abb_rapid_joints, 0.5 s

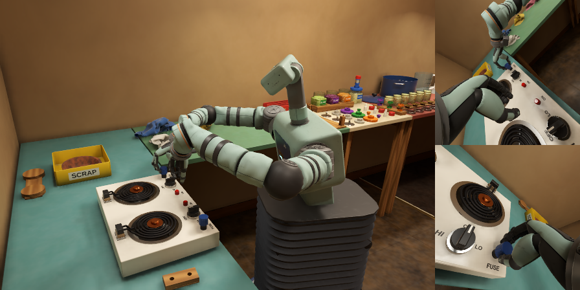R joints 93 44 -62 101 88 -108 109, 589 -55 97, 1 1 -100, 100 -2 1, 18, tips 6 23 103, 20 52 105, 6 56 105. L joints 101 79 -68 102 140 -75 -2, 528 182 182, 0 0 -100, -38 93 0, 22, tips 13 -22 104, 17 -57 106, 3 -57 106. Torso joints 164. Base. Camera 524 1108 663, -11 -92 -37, -99 12 1
T_ROB_R: MoveAbsJ [93.4,44.4,-61.7,100.8,88.2,-107.8,109.3], vmax, fine, tool0;
T_ROB_R: g_MoveTo 18.5;
T_ROB_R: Set_thumb [5.9,23.4,103.4];
T_ROB_R: Set_index [20.0,52.5,105.4];
T_ROB_R: Set_middle [6.1,56.4,105.1];
T_ROB_L: MoveAbsJ [101.4,79.0,-68.3,101.6,140.2,-75.1,-1.8], vmax, fine, tool0;
T_ROB_L: g_MoveTo 22.2;
T_ROB_L: Set_thumb [13.2,-22.1,104.4];
T_ROB_L: Set_index [17.3,-57.1,105.6];
T_ROB_L: Set_middle [3.3,-56.8,105.5];
Set_torso [163.9];
Set_base [0.0,0.0,0.0];

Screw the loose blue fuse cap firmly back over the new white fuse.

T_ROB_R: MoveAbsJ [93.3,44.7,-61.6,101.3,88.4,-107.8,109.3], vmax, fine, tool0;
T_ROB_R: g_MoveTo 0.0;
T_ROB_R: Set_thumb [26.2,55.4,88.5];
T_ROB_R: Set_index [17.1,36.3,99.0];
T_ROB_R: Set_middle [4.5,38.4,97.0];
T_ROB_L: MoveAbsJ [101.5,79.1,-68.3,101.9,140.0,-75.1,-1.5], vmax, fine, tool0;
T_ROB_L: g_MoveTo 22.5;
T_ROB_L: Set_thumb [13.1,-22.2,104.4];
T_ROB_L: Set_index [17.4,-57.4,105.1];
T_ROB_L: Set_middle [3.3,-57.4,105.1];
Set_base [-0.2,0.0,0.0];
